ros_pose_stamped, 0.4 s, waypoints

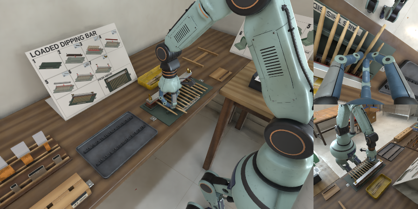R 383 -81 32, -12 2 -99, 14 99 0, 6, tips 0 -15 147, 8 5 145, -6 5 146. Base. Camera 85 504 634, 39 -62 -68, -84 -55 2
pose: {position: {x: 0.3834, y: -0.0807, z: 0.0324}, orientation: {x: -0.071, y: -0.996, z: -0.004, w: 0.060}}
gripper: {position: 0.0057}
thumb: {thumb_x: 0.0000, thumb_y: -0.0147, thumb_z: 0.1467}
index: {index_x: 0.0085, index_y: 0.0048, index_z: 0.1448}
middle: {middle_x: -0.0065, middle_y: 0.0047, middle_z: 0.1456}
base: {forward: 0.0000, left: 0.0000, turn_left: 0.000}

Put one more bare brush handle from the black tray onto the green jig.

pose: {position: {x: 0.3834, y: -0.0803, z: 0.0325}, orientation: {x: -0.071, y: -0.996, z: -0.004, w: 0.060}}
gripper: {position: 0.0116}
thumb: {thumb_x: 0.0000, thumb_y: -0.0179, thumb_z: 0.1468}
index: {index_x: 0.0115, index_y: 0.0061, index_z: 0.1449}
middle: {middle_x: -0.0095, middle_y: 0.0060, middle_z: 0.1457}
base: {forward: 0.0001, left: 0.0000, turn_left: 0.000}
